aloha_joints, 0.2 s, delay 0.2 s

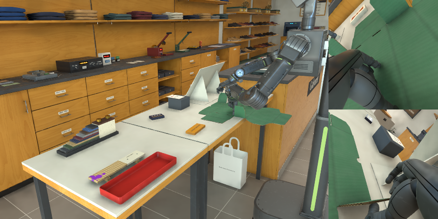R joints 57 45 -83 81 82 -22 -17, 585 -161 863, 15 15 -98, 69 69 21, 28, tips 19 12 90, 13 68 92, 5 36 62, -8 34 56, -18 33 50. L joints 26 28 -54 98 55 -59 -32, 418 27 810, 1 2 -100, -22 97 1, 62, tips 13 11 103, 13 -91 103, 5 -37 62, -8 -34 56, -18 -33 50. Torso joints 789. Base. Camera -144 1663 1372, 54 -78 -31, -83 -56 -3
[0.448, 0.492, -0.934, 1.709, 0.954, -1.036, -0.554, 0.77, 0.013, 0.011, 0.103, 0.013, -0.091, 0.103, 0.005, -0.037, 0.062, -0.008, -0.034, 0.056, -0.018, -0.033, 0.050, 0.991, 0.788, -1.444, 1.414, 1.437, -0.381, -0.299, 0.34, 0.019, 0.012, 0.090, 0.013, 0.068, 0.092, 0.005, 0.036, 0.062, -0.008, 0.034, 0.056, -0.018, 0.033, 0.050, 0.789, 0.000, 0.000, 0.000]

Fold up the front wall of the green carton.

[0.444, 0.482, -0.944, 1.677, 0.951, -1.026, -0.570, 0.59, 0.014, -0.001, 0.106, 0.015, -0.091, 0.103, 0.005, -0.036, 0.062, -0.008, -0.034, 0.056, -0.018, -0.033, 0.050, 0.990, 0.702, -1.450, 1.395, 1.268, -0.389, -0.127, 0.35, 0.017, 0.011, 0.090, 0.013, 0.068, 0.092, 0.004, 0.036, 0.063, -0.008, 0.034, 0.056, -0.018, 0.033, 0.051, 0.789, 0.000, 0.000, 0.000]
